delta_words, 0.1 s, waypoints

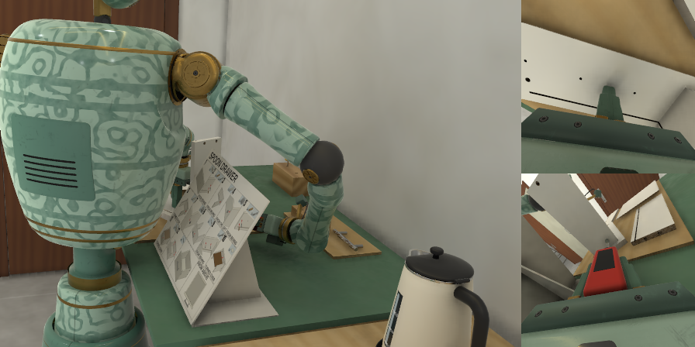R 15 575 1483, -73 15 67, 66 43 62, 42. L -216 605 1676, -1 100 1, 78 1 -63, 0. Base. Camera 644, 2 28 96, 100 -7 0

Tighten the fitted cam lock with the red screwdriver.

R left 4 down 1 away 4 tipaway 0 close 10 L right 1 down 13 near 5 tipnear 1 open 1 B500500501
